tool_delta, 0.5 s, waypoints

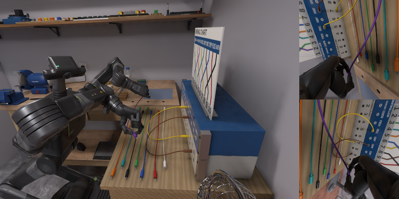R -77 395 530, 23 57 -79, 91 17 39, 1, tips 17 35 107, 21 56 109, 7 45 63, -10 43 56, -22 42 51. L -41 396 955, 36 57 74, -83 -17 53, 1, tips 18 -35 106, 19 -57 108, 7 -46 63, -10 -44 55, -22 -42 50. Base. Camera 513, -2 41 91, 100 4 0

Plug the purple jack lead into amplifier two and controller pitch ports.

R482543430474492469499t504515492i501486491m500500500r499500499l500500500 L466476466528491533499t501487493i502513492m500500500r500500501l500501501 B500500500
